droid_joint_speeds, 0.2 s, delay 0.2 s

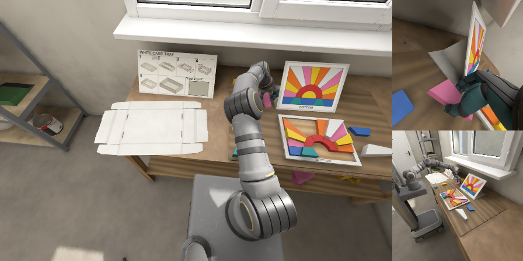R joints -21 66 -48 64 8 52 76, 612 -140 58, 1 0 -100, 17 -99 0, 32, tips 13 16 105, 17 61 106, 4 60 105. Torso joints 475. Base. Camera 8 166 691, 51 5 -86, 10 -100 0

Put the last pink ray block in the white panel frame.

[0.20, -0.47, -0.05, 0.87, -0.11, -0.70, -0.52, 0.78, 0.000, 0.000, 0.000, 0.000, 0.000, 0.000, 0.000, 0.000, 0.000, 0.000, 0.000, 0.000, 0.00]
